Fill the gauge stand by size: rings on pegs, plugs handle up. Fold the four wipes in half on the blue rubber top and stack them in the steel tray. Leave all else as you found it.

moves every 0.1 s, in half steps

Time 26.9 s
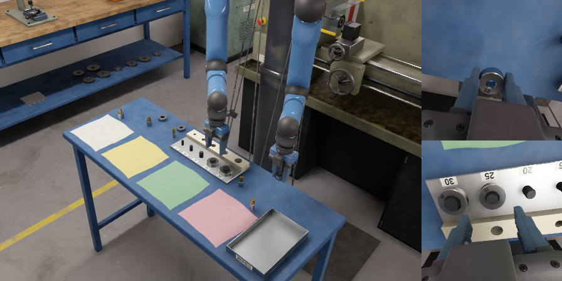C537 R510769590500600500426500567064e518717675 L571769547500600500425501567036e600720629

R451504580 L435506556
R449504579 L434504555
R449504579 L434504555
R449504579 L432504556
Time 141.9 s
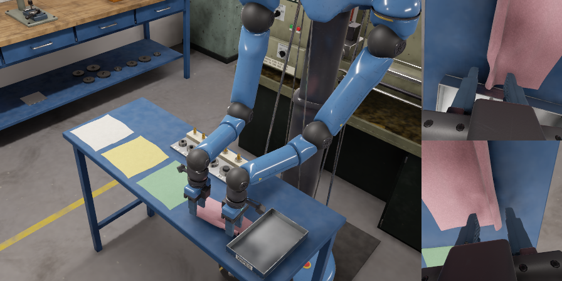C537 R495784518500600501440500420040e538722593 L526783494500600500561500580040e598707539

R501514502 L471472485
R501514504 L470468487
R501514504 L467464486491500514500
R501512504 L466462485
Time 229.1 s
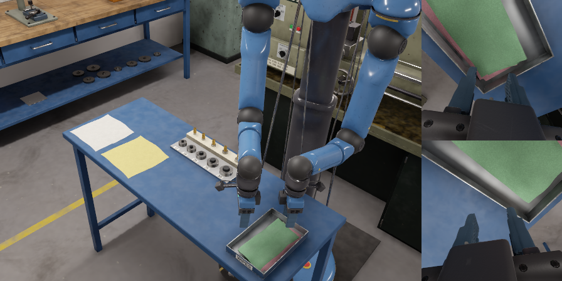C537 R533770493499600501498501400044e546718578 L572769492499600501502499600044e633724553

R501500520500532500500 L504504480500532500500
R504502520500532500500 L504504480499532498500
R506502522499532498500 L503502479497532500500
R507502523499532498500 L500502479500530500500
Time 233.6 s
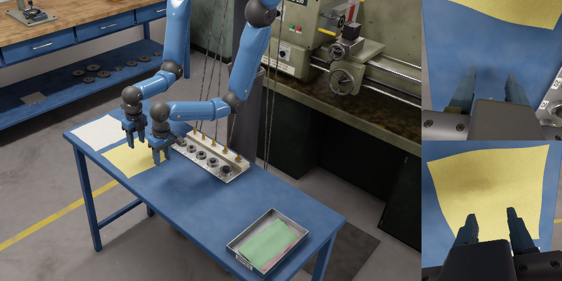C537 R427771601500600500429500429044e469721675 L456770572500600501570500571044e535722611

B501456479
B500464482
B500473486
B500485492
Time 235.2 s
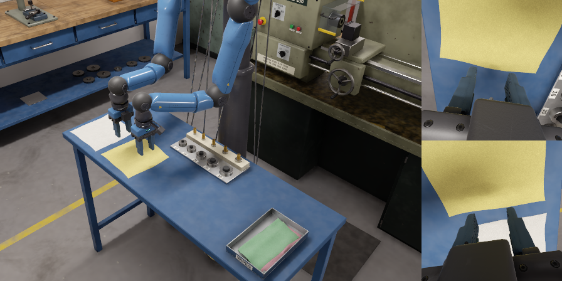C537 R413771617500600500426500433044e457721691 L441770586500600501574500567044e519722624

R501520504 L501520504
R503530500 L501530504
R503536497 L503536503
R503538497 L503540500
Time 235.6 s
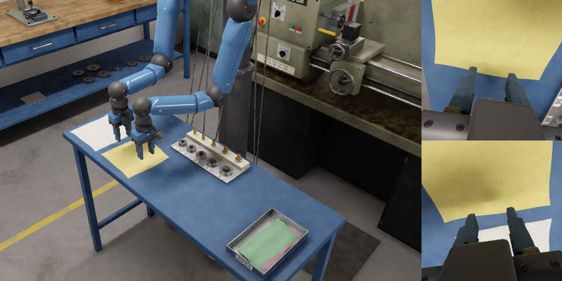C537 R413778617500600501426501433044e457721692 L441777586500600501574499567044e519722624

R503536500 L503540500498498501500
R503532500498498501500 L501534502
R501526502 L501526504
R503518503 L503518503
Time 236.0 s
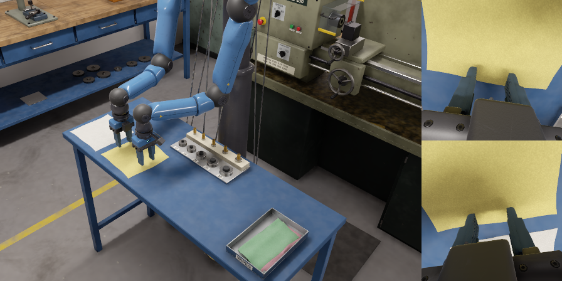C537 R413784616500600500426500432044e457721692 L441784586500600500573500568044e519722624

R504512502 L503514503
R504512502 L503512503
R504510502 L503510503
R504510502 L501510502
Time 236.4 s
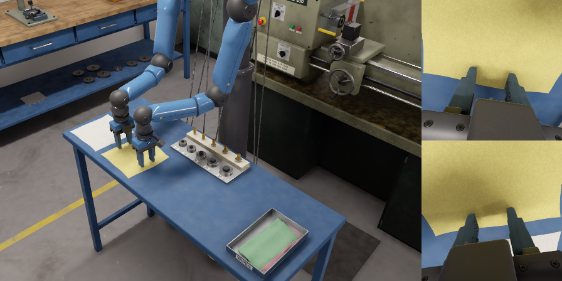C537 R413786616500600500426500432044e457721692 L441786586500600500573500568044e519722624

R503510503 L503510503
R501508502 L503508503
L503506503
R504502502
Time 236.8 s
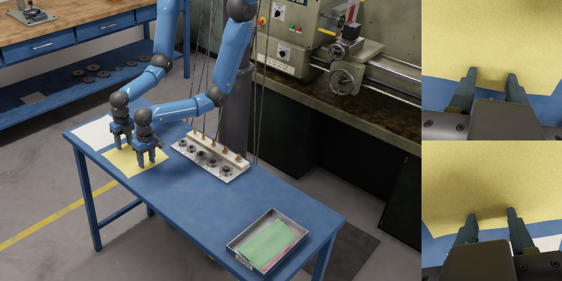C537 R413788616500600500426500432044e457721691 L441787586500600500573500568044e519722624

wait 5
R501500502
hold
hold
R503502503
hold
L503502503
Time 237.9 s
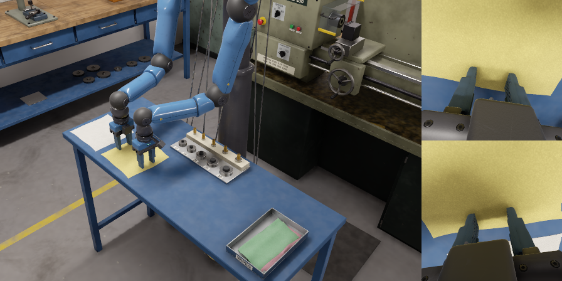C537 R413787616500600500426500432044e457721691 L441787586500600500573500568044e519722624

R504504502 L503504503
R504506502 L503506503
L503506503
R503504503 L503506503
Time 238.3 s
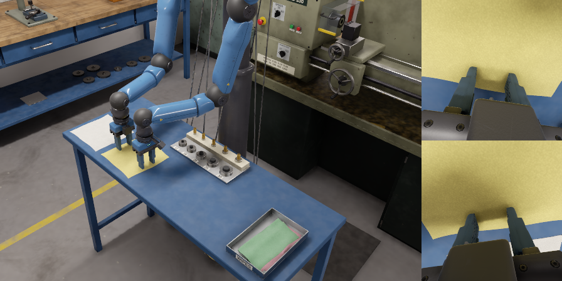C537 R413788616500600500426500432044e457721691 L441788586500600500573500568044e519722624

R503504503
R504504502 L503504503
hold
hold
R501502502
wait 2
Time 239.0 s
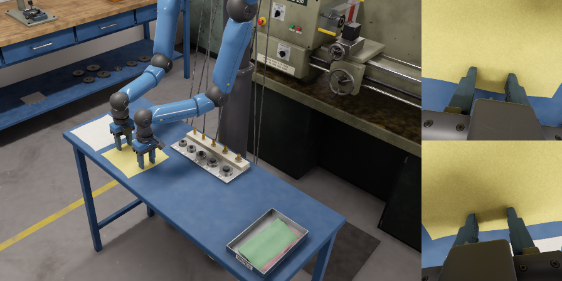C537 R413789617500600500426500432044e457721691 L441789586500600500573500568044e519722624

hold
R503502500500500500493 L501502502500500500493
hold
hold
R501502502498500501504 L503502503500500500504
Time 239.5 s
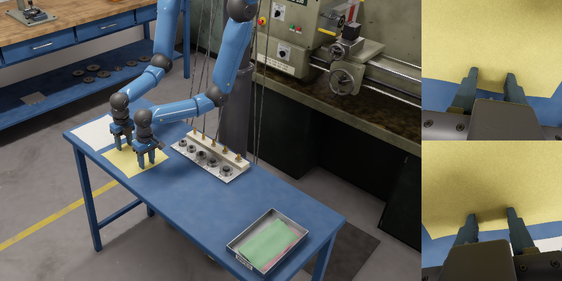C537 R413789617500600501426500432039e457721691 L441789586500600500573500568037e519722624

hold
hold
R502502499499500498493 L501502502500500500494
hold
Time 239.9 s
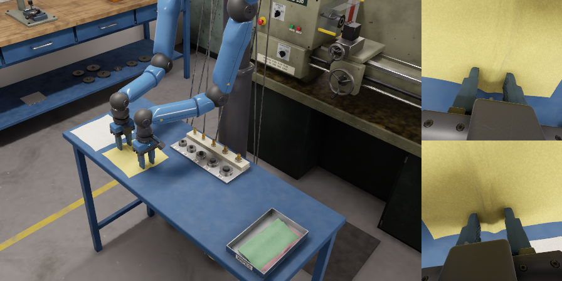C537 R413789617500600500426501432038e457721691 L441789586500600500573500568038e519722624

hold
R500502497498500501500
hold
hold
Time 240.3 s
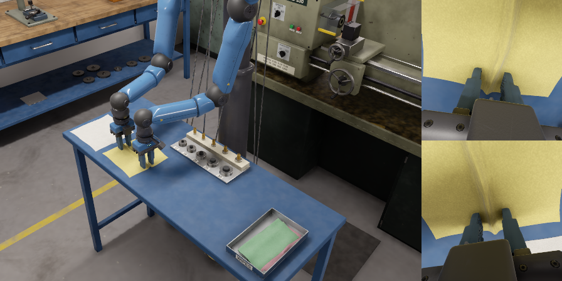C537 R413789617500600501426500432031e457721691 L441789586500600500573500568031e519722624

R500502497497500500494 L500502503500500500495
hold
hold
R502502499500500500500
R502502499500500500494 L501502502500500500493
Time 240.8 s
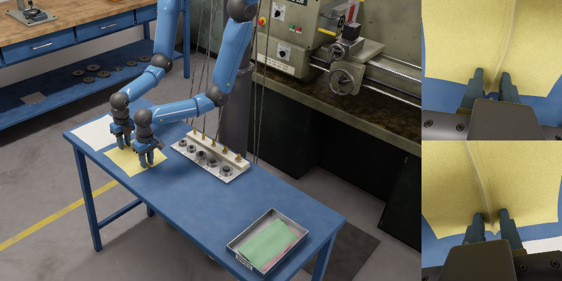C537 R413789617500600501426500432025e457721691 L441789586500600500573500568026e519722624

hold
hold
hold
R502502499498500501494 L503502503500502500494
hold
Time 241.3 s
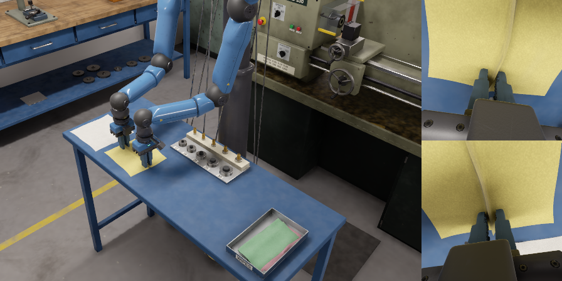C537 R413789617500600501426500432014e457721691 L441789586500600501574500568013e519722624

hold
hold
R500502497497500500493 L501502502500500500493
R500502497497500500493 L501502502500500500493
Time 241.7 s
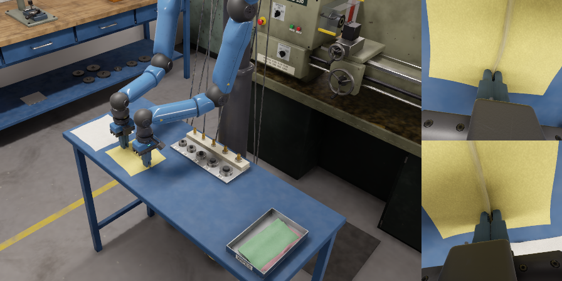C537 R413789617500600500426500432005e457721691 L441789586500600501574500567003e519722624

L501502502499500498495
hold
hold
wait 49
L500504503
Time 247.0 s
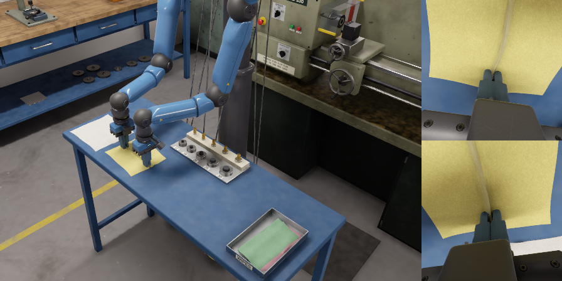C537 R413789617500600500426500432005e457721691 L441789586500600500574500567002e519722624

hold
hold
hold
R500496500 L501498502
R500492500 L501492502
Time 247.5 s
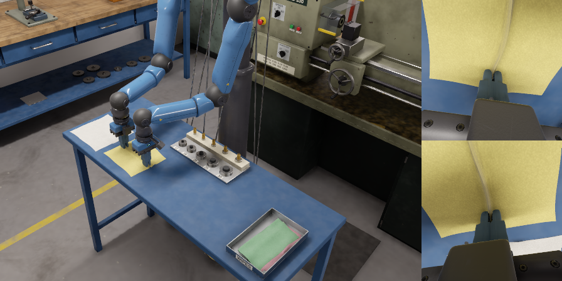C537 R413788617500600500426500432004e457721691 L441788586500600500574500567002e519722624

R502486499500500500495 L501488502
R503482500 L503484503
R502474499 L501476502
R500468500 L500468500
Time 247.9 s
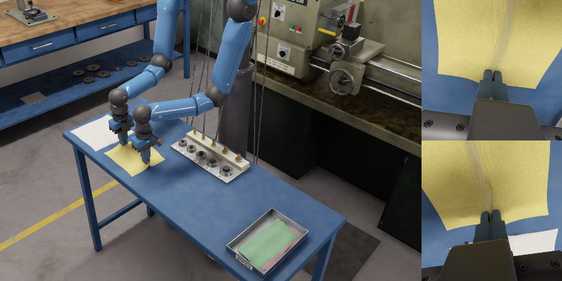C537 R413783616500600500426500432003e457721691 L441783586500600500574500567002e519722624

R497460497 L497460497
R496456495 L495456497
R493456492 L492456494
R489458488 L488458489
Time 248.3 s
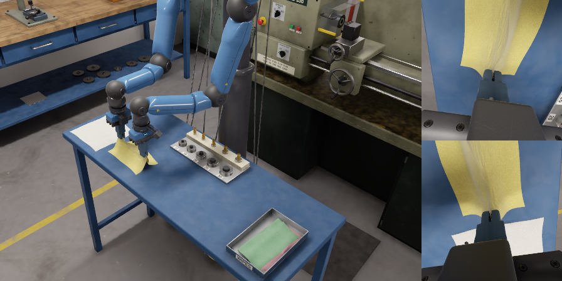C537 R411773615500600500426500433002e455720690 L439773584500600500574500567002e517721623

R484460485 L483460486
R483462483 L481464485
R481466482 L481468485
R481468482498500501500 L481472485
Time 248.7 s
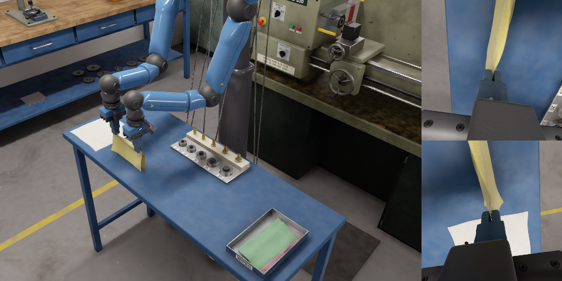C537 R406765610500600500426501432002e452718684 L434765580500600500574499567002e511719620

R487476485 L487480488498500501500
R493484492 L492488494
R499490496 L499494498
hold
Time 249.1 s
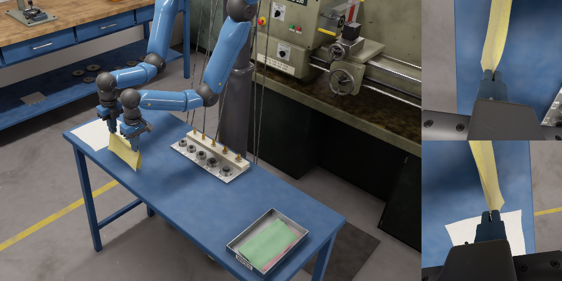C537 R405763609500600500426500433002e450716682 L433763578500600500574500567002e508718618

hold
hold
L500500503
hold
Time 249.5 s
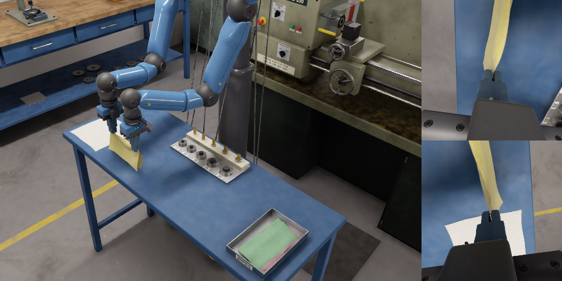C537 R405763609500600500426500433002e450716682 L432763578500600500574500567002e508718618

hold
hold
hold
hold
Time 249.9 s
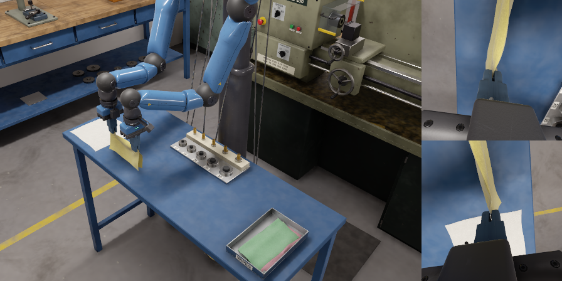C537 R405763609500600500426500433002e450716682 L432763578500600500574500567002e508718618

hold
hold
hold
hold
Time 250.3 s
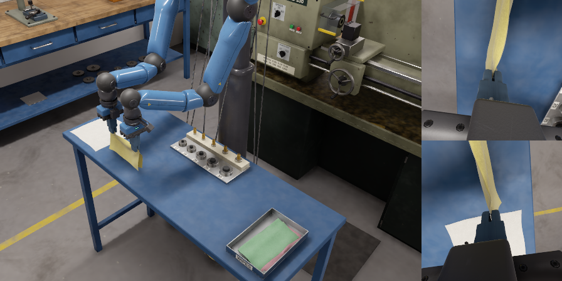C537 R405763609500600500426500433002e450716682 L432763578500600500574500567002e508718618

hold
hold
hold
R503498500 L503502503
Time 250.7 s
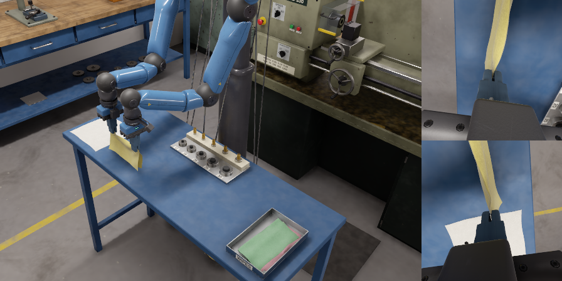C537 R405763609500600500426500433002e450716682 L433763578500600500574500567002e508718618

R505504503 L505506506
R509510508 L509512511
R512514511 L513518512
R517518514 L517520514
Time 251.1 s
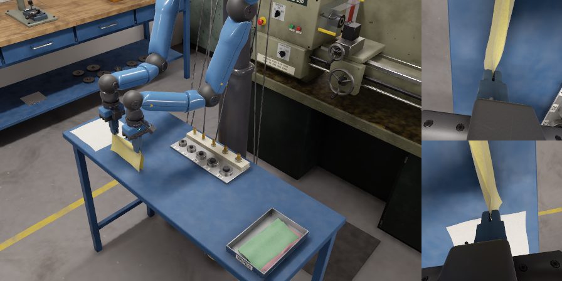C537 R406766611500600500426500433002e451717684 L435766580500600500574500567002e511719620

R520520517 L519520518
R521518518 L521518521
R524516519 L524516521
R524516519 L523518520
